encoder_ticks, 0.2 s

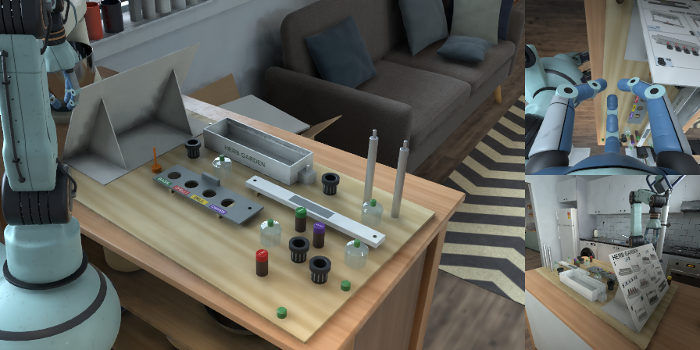R joints -48 -14 118 -6 70 77, 215 220 270, 1 2 -100, 89 -46 0, 20, tips 0 -18 146, 15 9 146, -16 9 147. Torso joints 280. Base. Camera -524 -929 889, 67 51 -54, 60 -80 0
1505,1891,3392,1982,2840,2919,20,0,-18,146,15,9,146,-16,9,147,280,0,0,2048

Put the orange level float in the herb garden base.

1569,1839,3489,1985,2793,2829,20,0,-18,146,15,9,146,-16,9,146,280,0,0,2048
